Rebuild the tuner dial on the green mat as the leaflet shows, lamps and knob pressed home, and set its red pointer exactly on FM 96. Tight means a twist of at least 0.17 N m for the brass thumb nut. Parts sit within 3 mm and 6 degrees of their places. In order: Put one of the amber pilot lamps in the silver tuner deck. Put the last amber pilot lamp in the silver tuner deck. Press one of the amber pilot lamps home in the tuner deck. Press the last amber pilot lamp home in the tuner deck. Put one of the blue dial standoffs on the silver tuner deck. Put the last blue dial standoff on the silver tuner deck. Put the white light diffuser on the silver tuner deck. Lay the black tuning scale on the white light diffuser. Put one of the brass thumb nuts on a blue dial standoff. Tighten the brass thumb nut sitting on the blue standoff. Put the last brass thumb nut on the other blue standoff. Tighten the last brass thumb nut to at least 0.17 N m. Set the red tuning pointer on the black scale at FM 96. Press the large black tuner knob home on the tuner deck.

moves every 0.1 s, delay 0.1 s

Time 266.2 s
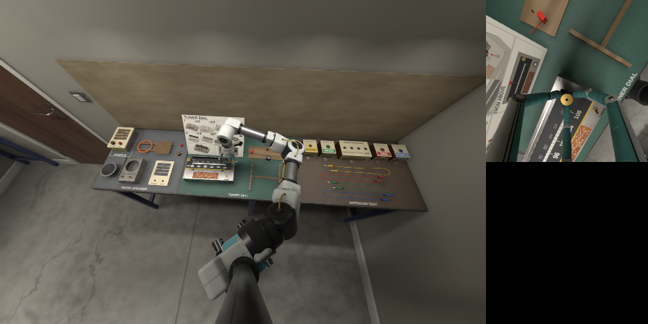C562 R480745377500600500506500400028t500480699i517511699m482510699e566683359 E465562

R500499499500419500500
R500498499500419500500
R499498499500419500500t500499500
R499498499500419500500e503491501
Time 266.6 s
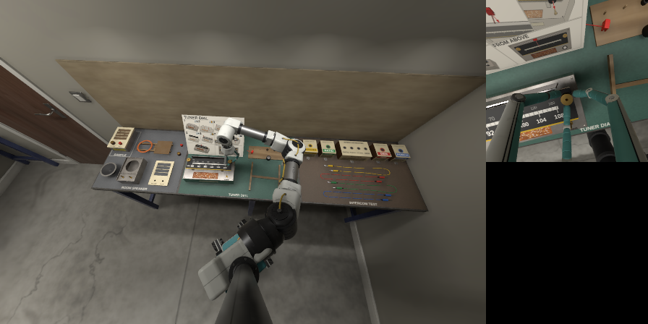C562 R480745377500600500581500442029t500479699i518510699m482510699e566681359 E465562

R499499498500419500500
R500499498500419500500
R500499498500418500500
R500499498500418500500
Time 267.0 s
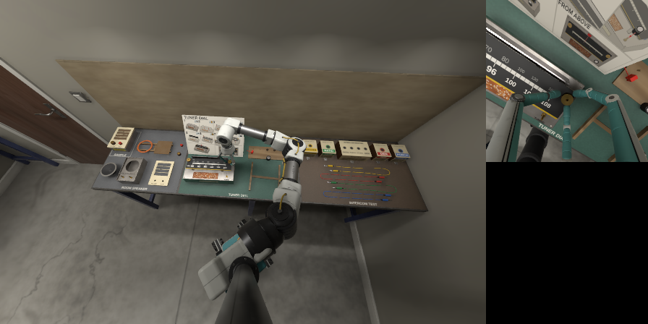C562 R480745377500600500597500526030t500478699i518510699m482510699e566679360 E465562

R500498499500419500500
R500498499500419500500
R500498499500419500500
R500499498500419500500i501500500
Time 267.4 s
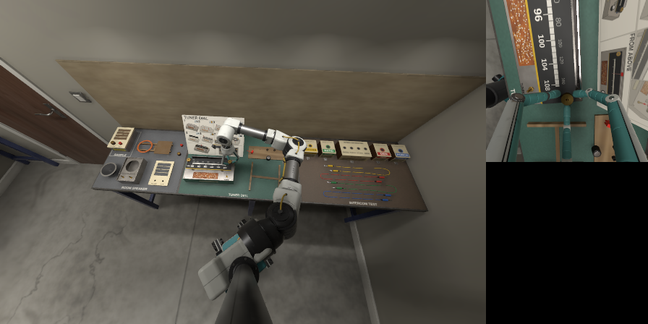C562 R480745377500600500541500591029t500478699i518510699m482510699e566677360 E465562

R500499498500419500500
R499499498500419500500
R499498499500419500500
R499499499500423500500
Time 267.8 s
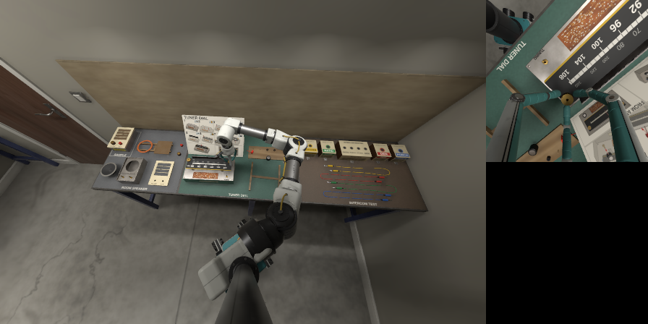C562 R480745377500600500466500594030t500478699i518510699m482510699e567677360 E465562

R500499499500443500500
R500499498500467500500
hold
R500498498500495500500
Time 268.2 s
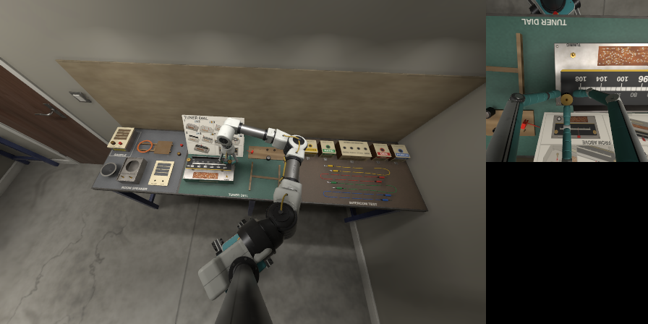C562 R480745377500600500413500550030t500478699i518510699m482510699e567676360 E465562

hold
hold
hold
R500500499t500502500i498499500m502499500
R500500499500502500500t500504500i496498500m504498500
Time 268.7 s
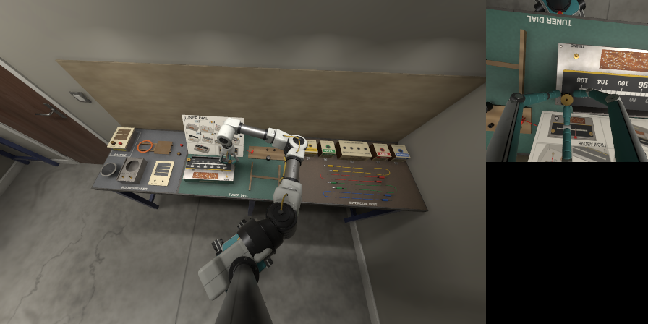C562 R480745377500600500412500547030t500478699i518510699m482510699e567676360 E465562

R500500499500505500500t500504500m504498500
R500499499500510500500t500504500i496498500m504498500
R499499498500521500500t500504500i499500500m501500500
R499499498500533500500t500506498i492495497m508495497
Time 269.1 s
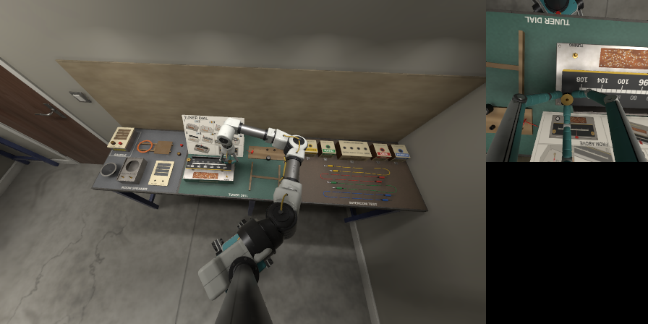C562 R480745377500600500415500553022t500483699i515509700m485509700e567676360 E465562

R499499498500549500500t500512495i482490493m517489493
R499499498500562500500t500518493i475486489m524484489e500500500
R500499498500572500500i476488490
R500499498500576500500
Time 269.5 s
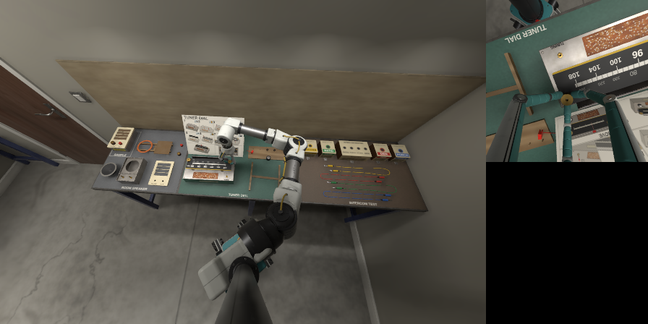C562 R480745377500600500454500589019t500484698i514507699m487509699e567676360 E465562

R500499498500578500500
R500499498500578500500m522485490
R499498499500579500500
R499498499500579500500
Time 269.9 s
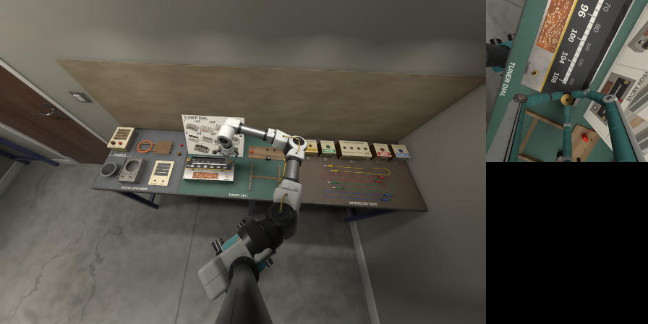C562 R480745377500600500536500593019t500484698i514507699m487509699e567677360 E465562

R500499499500579500500
R500498498500579500500
R500498498500579500500
R500499498500579500500
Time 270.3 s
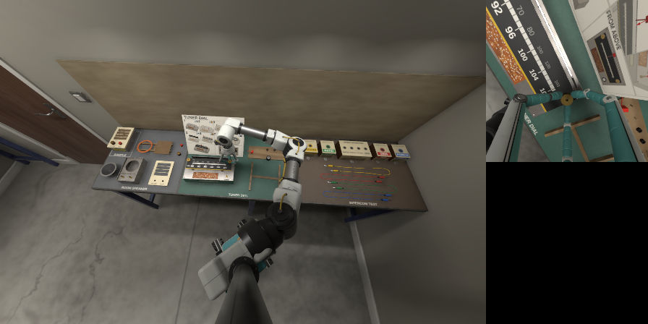C562 R480745377500600500594500534019t500484698i514507699m487508699e567679359 E465562

R499499498500579500500
R499499498500578500500
R499498499500578500500i476489490m521484490
R500499499500579500500e501503499
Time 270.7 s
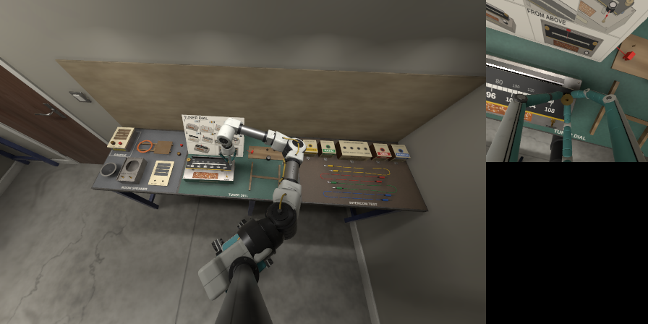C562 R480745377500600500587500451019t500484698i514507699m487509699e566681359 E465562

R500498499500579500500
R500498499500579500500
R500498498500579500500
R499498498500579500500
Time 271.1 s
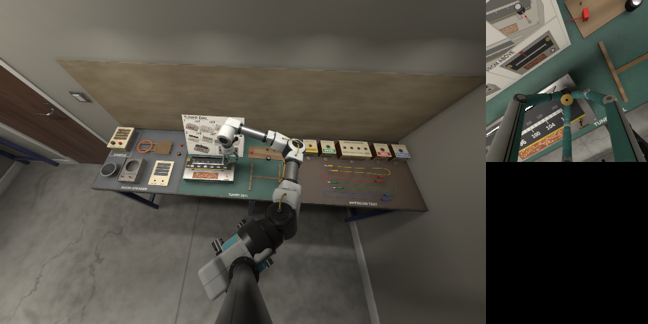C562 R480745377500600500520500402019t500484698i513508699m487508699e566682359 E465562

R499498498500579500500
R500498498500579500500
R500498499500578499500
R500498499500578499500
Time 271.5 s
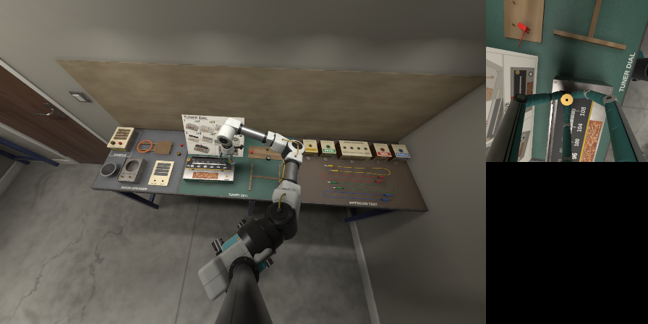C563 R480745377500600500439500421019t500484698i513508699m486508699e566685358 E465562

R500498499500579500500
R500498498500575500500
R500498498500555500500
R500498498500532500500
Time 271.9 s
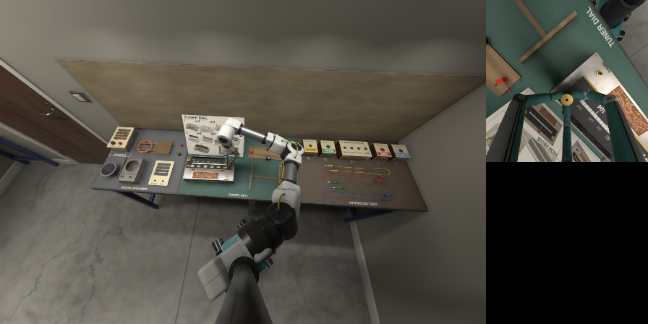C562 R480745377500600500400500492019t500484698i513508699m486508699e565687357 E465562

hold
hold
hold
hold
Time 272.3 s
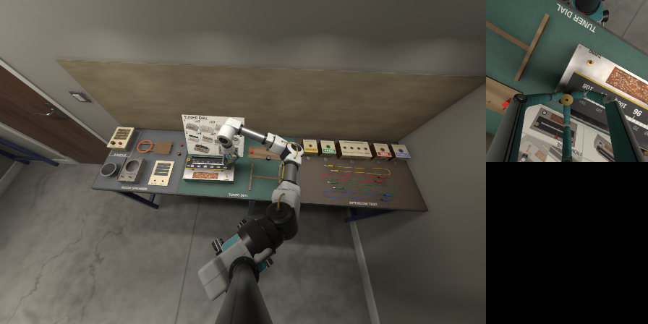C563 R480745377500600500401500510019t500484698i513508699m486508699e565688357 E465562

hold
R500498499500492500500t500509497i487494495m513491495
R500498499500482500500t500501500i499499500m501499500
R500498499500462500500t500499500i501500500m499501500
R499499499501443500500t500498500i502500500m499501500
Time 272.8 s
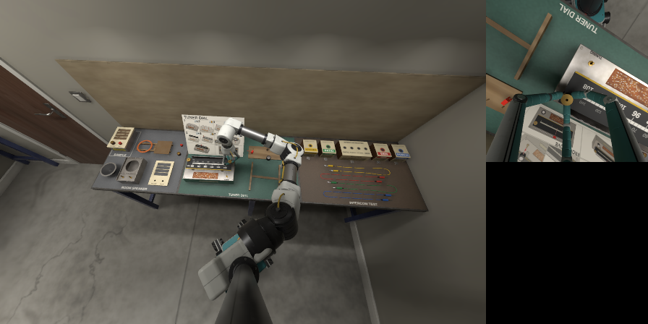C562 R480745377500600500400500503020t500484699i513509699m485507699e565687357 E465562

R499499498501429500500t500498500i502500500m499502500
R499499498500422500500
R500499498500420500500i501499500
R500499498500419500500
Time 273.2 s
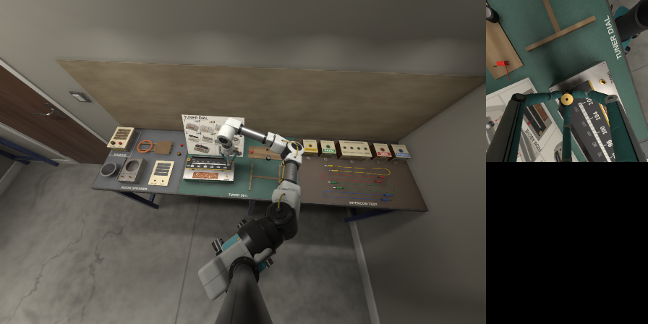C562 R480745377500600500427500432025t500481699i516510699m484509699e566685358 E465562

R500499499501419500500e503488502
R500499499501419500500
R500499499501419500500
R500499498500419500500
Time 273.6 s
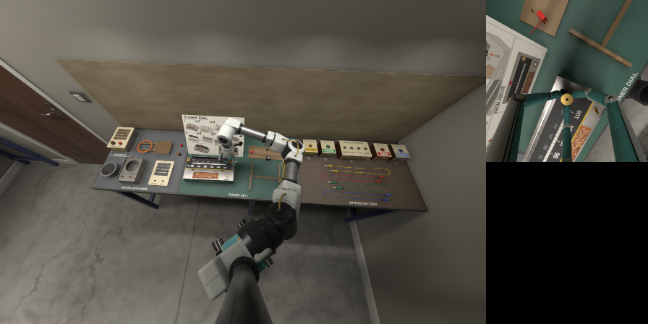C562 R480745377500600500506500400025t500481699i516509699m484509699e566682359 E465562

R500499498500418500500
R500499498500418500500m500501500
R500499499500418500500
R500499499500419500500
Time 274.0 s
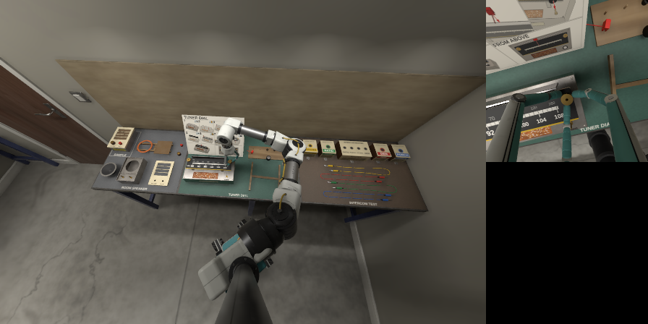C562 R480745377500600500582500442025t500481699i516509699m484509699e566680359 E465562

R499499499500419500500m499501500
R499499498500419500500
R498499498500419501500
R498499499500418501500t500502499i503495500
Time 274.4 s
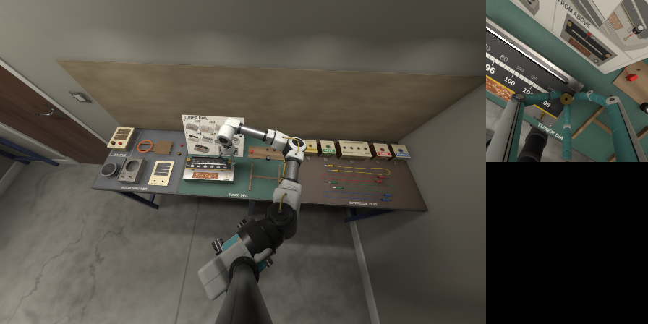C562 R480745377500600500599500515027t500480699i514514699m483510699e566679360 E465562

R499499499500418501500i501499500
R500499499500419500500i501499500
R500499499500419500500
R500499499500419500500t500499500
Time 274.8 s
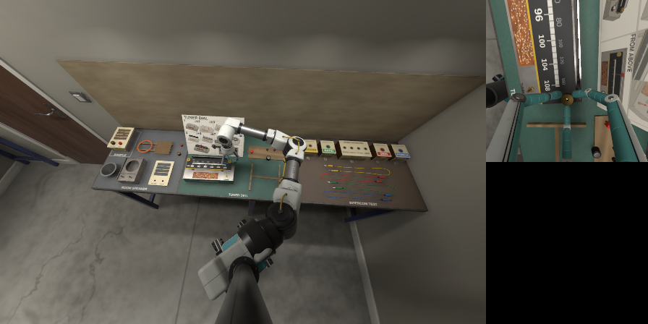C562 R480745377500600500541500591025t500482698i516509699m483510699e566677360 E465562

R500499498500419500500i500501500
R500498498500419500500
R500498498500419500500m501500500
R499499499500422500500
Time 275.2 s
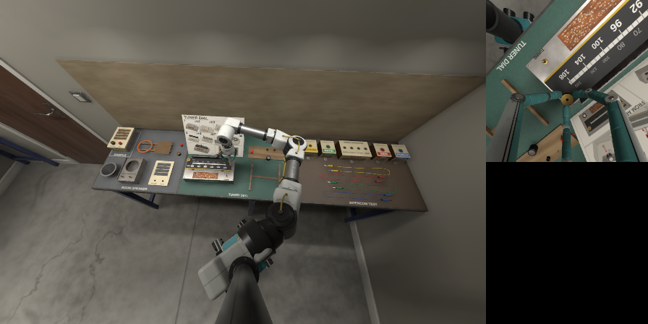C562 R480745377500600500455500589027t500481698i516510699m481509699e566676360 E465562

R500499498500443500500t500499501i501500500m501500500
R500499498500467500500m499500500
hold
Rm499501500
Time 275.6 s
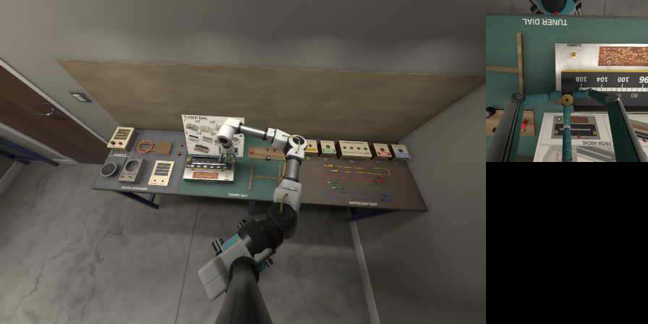C562 R480745377500600500413500549027t500480699i517510699m483510699e567676360 E465562

hold
hold
Rt500502501i499499501m501499501
R499499499t500504501i497498501m503498501
R499499499500501500500t500505500m504498500
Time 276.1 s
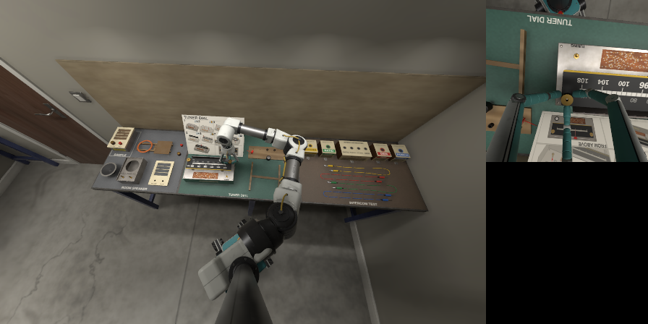C562 R480745377500600500412500547027t500481700i517510699m483510699e567676360 E465562

R500500499500502500500t500504499i496498499m504498499
R500500499500504500500t500512496i486492495m514492495
R500500499500508500500t500519493i477487490m523487490e502496500
R499499499500515500500t500523491i472484487m528484487
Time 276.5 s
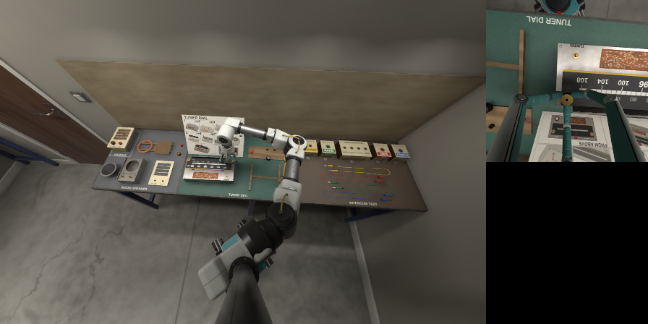C562 R480745377500600500413500549020t500484699i514508699m486508699e567676360 E465562

R499499499500525500500t500523491m527483487
R499499499501543500500t500525490i469484485m529481486
R499499499501560500500t500527489i466483483m531479484
R499499499500572500500
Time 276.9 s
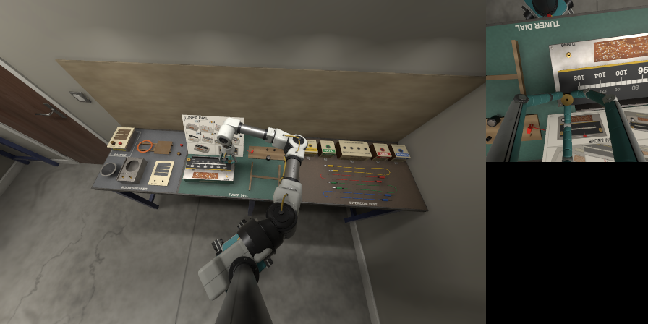C562 R480745377500600500433500574018t500485699i514507699m487509699e567675360 E465562

R499499499500577500500i465482483m532479483
R499499499500580500500t500528488i465482482m532478482
R499499499500580500500
R500499499500581500500
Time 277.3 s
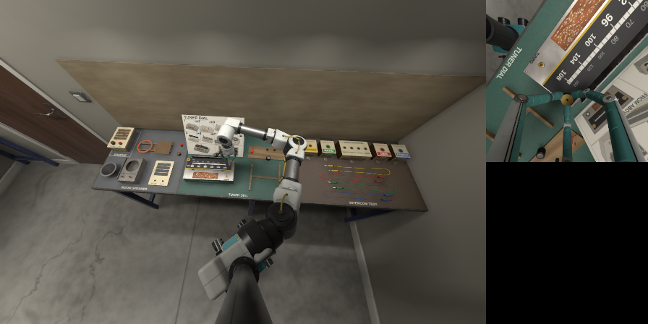C562 R480745377500600500509500600018t500485699i514507699m487509699e566677360 E465562

R500498499500578500500i464482482m533477482
R500498499500567500500
R500498499500554500500
R500498499500543500500
